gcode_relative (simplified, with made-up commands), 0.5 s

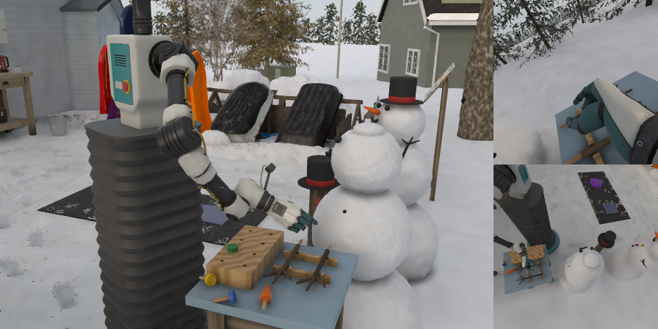R 228 -565 871, 83 -15 -54, -19 -98 -1, 17, tips 15 24 125, 15 70 126, 6 43 74, -10 40 66, -21 39 60. Base. Camera -805 -1447 1451, 63 72 -28, 75 -66 0

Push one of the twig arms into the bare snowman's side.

G91 G1 X-36.1 Y-25.8 Z-24.3 A-12.1 B11.5 C10.9 S17.2
